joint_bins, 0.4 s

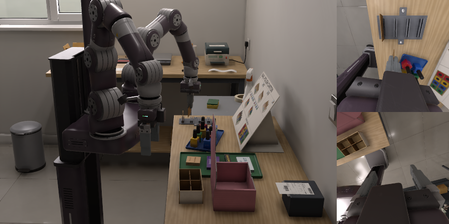R joints 41 -7 14 124 0 50 -40, 258 -358 291, 0 0 -100, 0 -100 0, 94. L joints 60 23 30 99 -1 28 30, 241 509 118, -1 0 -100, 100 -2 -1, 1. Torso joints 768. Base. Camera 558 -1494 821, -20 92 -34, 98 21 -1

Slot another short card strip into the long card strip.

128 128 128 128 128 128 128 255 92 82 144 183 129 103 125 0 128 128 128 128
